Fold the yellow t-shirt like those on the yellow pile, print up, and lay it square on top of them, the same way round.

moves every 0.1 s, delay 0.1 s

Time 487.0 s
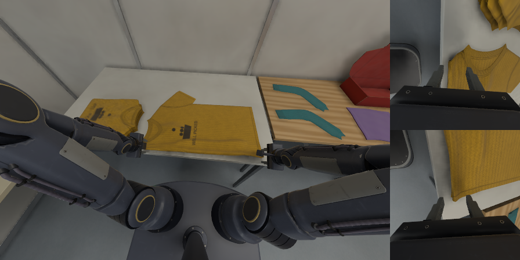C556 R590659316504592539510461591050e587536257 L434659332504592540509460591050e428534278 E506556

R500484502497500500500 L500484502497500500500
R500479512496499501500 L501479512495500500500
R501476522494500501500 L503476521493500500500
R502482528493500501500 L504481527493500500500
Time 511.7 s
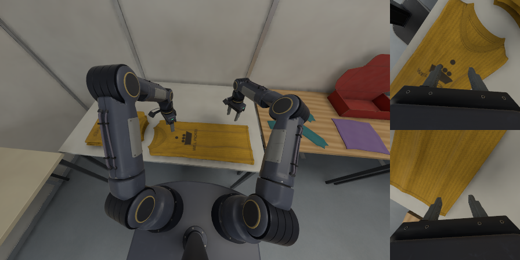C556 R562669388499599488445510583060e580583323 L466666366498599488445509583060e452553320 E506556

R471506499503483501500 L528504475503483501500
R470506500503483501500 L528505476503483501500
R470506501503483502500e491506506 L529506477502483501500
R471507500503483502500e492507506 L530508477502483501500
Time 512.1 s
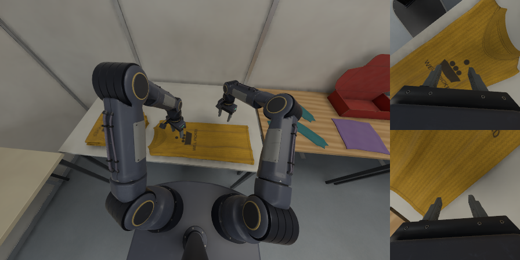C556 R550672388500600492425505566060e576583325 L478669355499600492425504566060e460549315 E506556

R471508500503483501500e489507506 L531509478503484501500
R470508500503483500500 L531510478503484501500
R470509500503484501500 L532510479502483500500
R472509501502484501500 L532512480502484500500
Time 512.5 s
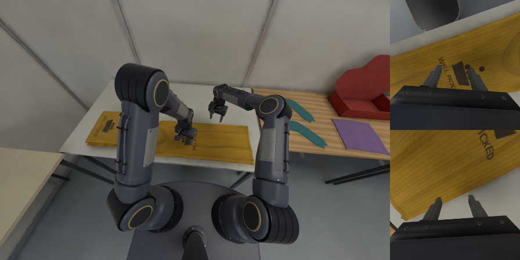C556 R537676389500600496411502545060e571586327 L491674346499600496411501545060e473548311 E506556

R472509501502484500500 L533512481502484500500
R473508501502485500500 L532512483502485500500
R476508500502487500500 L528510486502487499500
R481507500502489500500 L523509489501489499500
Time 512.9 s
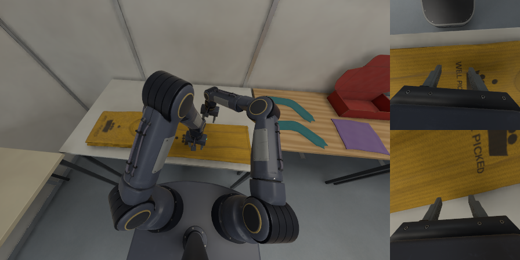C556 R525681390500600498403501523060e564590330 L505679338499600499403499523060e487551307 E506556

R484505500501492500500 L519507491501492499500
R488504500501494500500 L514505494501494500500
R493502500501496500500 L508503496
R496500499 L504501497500498500500
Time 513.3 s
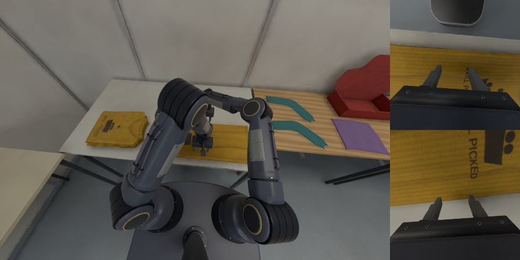C556 R519683390501600500401501511060e559593331 L512683335499600500401499512060e495554304 E506556

hold
hold
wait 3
R500499500
hold
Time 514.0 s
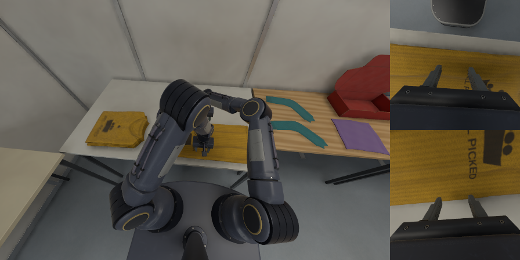C556 R518683390501600500401501511060e559593331 L513683335500600500401500510060e496554303 E506556

hold
hold
R500502499500499500500 L500502499
R500505499 L500506499
R500509499 L500510499
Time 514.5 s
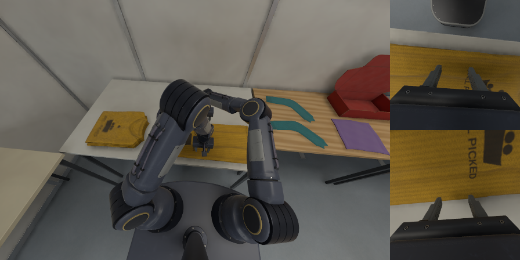C556 R518684391501600500401501510060e559594331 L513683335500600500401500511060e496554303 E506556

R500512499500500501500 L500513499
R500515498 L500515498
R500515498 L500515498
R500515498 L500515498500500499500
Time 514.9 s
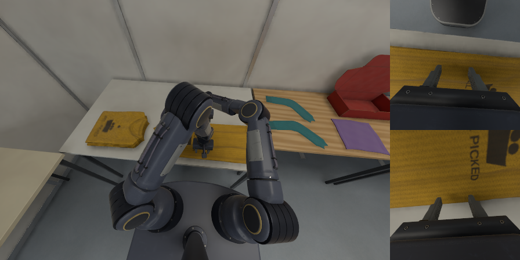C556 R518689391500600500400500510060e559597332 L513689334499600500401499510060e498558306 E506556

R501513499 L500515498
R500510499500500500500 L500511499
R500507499 L500507498
L500503499
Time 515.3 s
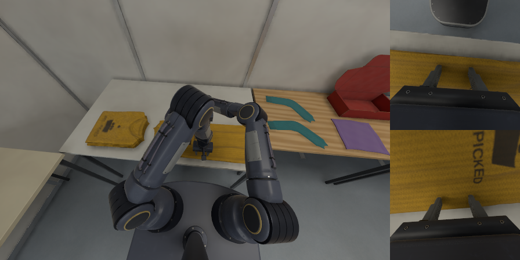C556 R518695390500600500400500510060e558600332 L513695334500600500401500510060e500563310 E506556

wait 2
L499499499
hold
R500501499 L499501499
R500503499 L500502499
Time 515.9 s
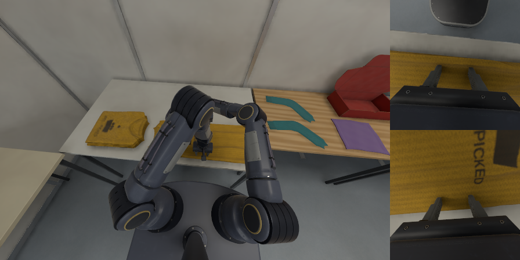C556 R519696390500600500400500510060e558601333 L513696334500600500401500510060e500564310 E506556

R500504499 L500502499
R499503499 L500502499
R499503499 L500503499
R500503499 L500503500
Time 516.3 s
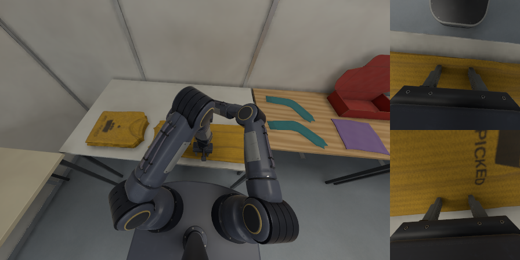C556 R518698390500600500400500510060e558602333 L513697334500600500401500510060e500565311 E506556

R500504499 L500502500
L499502499
hold
R500503499
L500502499
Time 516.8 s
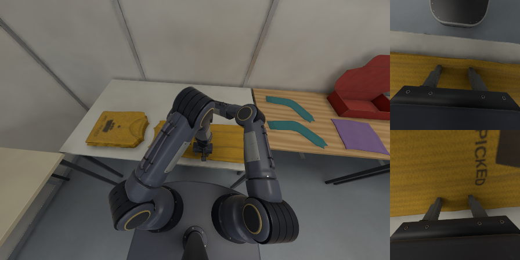C556 R519698391500600500400500510059e557603333 L513698334500600500401500510060e501565312 E506556

hold
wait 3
R500503499500500500490 L499502499500500500490
R500503499500500500490 L499502499500500500490
R500503498500500500490 L499502499500500500490
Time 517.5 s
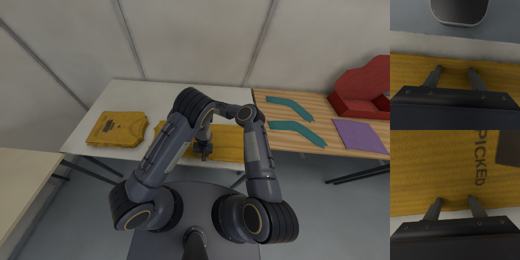C556 R519698391500600500400500510059e557603333 L513698334500600500401500510060e501566312 E506556

hold
R500503499500500500490
R500503499500500500490 L499502499500500500490
R499503498500500500490 L500503499500500500490
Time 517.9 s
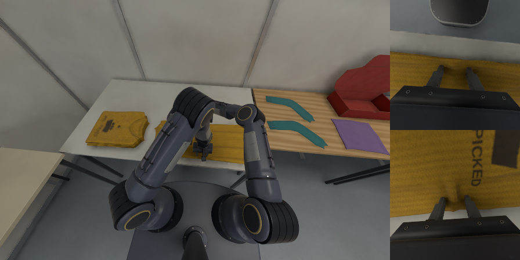C556 R519698391500600500400500510041e557603333 L513698334500600500401500510050e501566312 E506556

R500503498499500500490 L500502499500500500490
R500503498499500500490 L499502499500500500490
R500503499500500500490 L499503499500500500490
R500503498500500500490 L499502499500500500490
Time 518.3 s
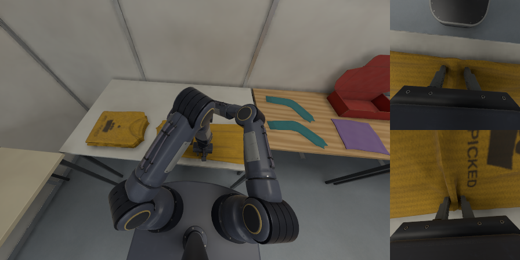C556 R518698391500600500400500510023e557603333 L513698334500600500401500510041e501566312 E506556

R500503498500500500490 L499502499500500500490
R500503498500500500492 L499503499500500500490
R500503499500500500493 L500503499500500500490
R500504499500500500495 L500502499500500500490
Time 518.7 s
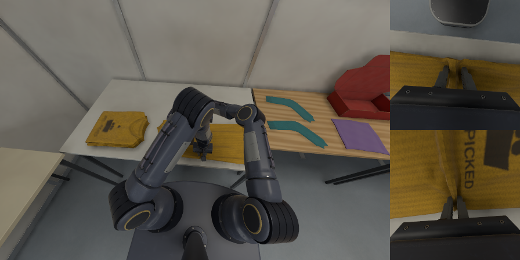C556 R518698391500600500400500510009e557603333 L513698334500600500401500510023e501566312 E506556

L499503499500500500490
R500503498 L499503499500500500490
L499502499500500500492
L500502499500500500493
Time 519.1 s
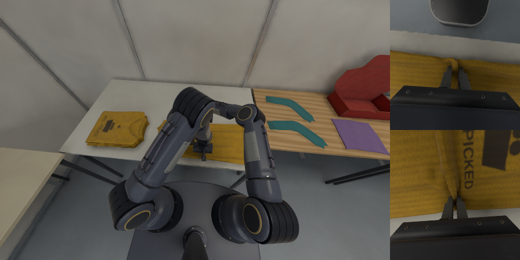C556 R518698391500600500400500510007e557603333 L513698334500600500401500510009e501566312 E506556

L499503498
hold
L499502499
hold
hold
hold
L499503498
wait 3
L499502499
hold
hold
R500502499499500500500
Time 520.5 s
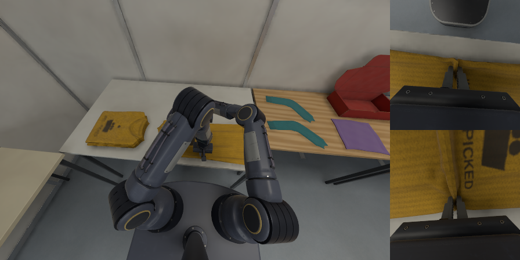C556 R518698391500600500400500510007e558603333 L513698334500600500401500510008e501565312 E506556

R500501499 L498501499
R500499499 L498498499
R500495499500500499500 L499495498
R500491499 L500491498
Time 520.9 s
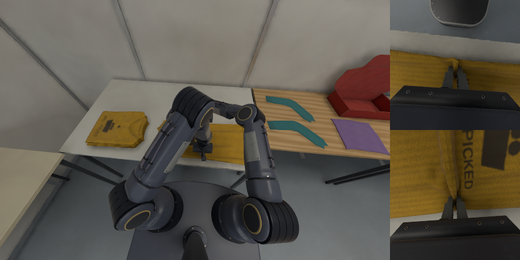C556 R518698390500600499400500510007e557603333 L513697334500600500401500510008e500565311 E506556

R500486499 L500487499
R500483499 L499483499
R500480499 L499480499
R500477499 L499477498
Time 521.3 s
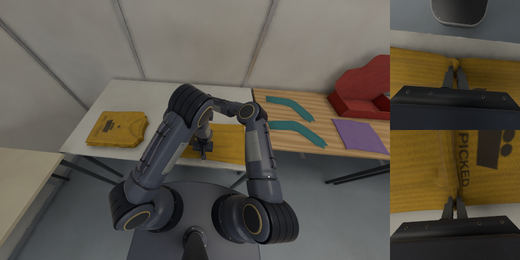C556 R519692390500600500400500510007e558599332 L513691334500600500401500510008e499561308 E506556

R500473499 L500474499
R500470499 L500471499
R500469499 L500469499
R499467500 L499468499
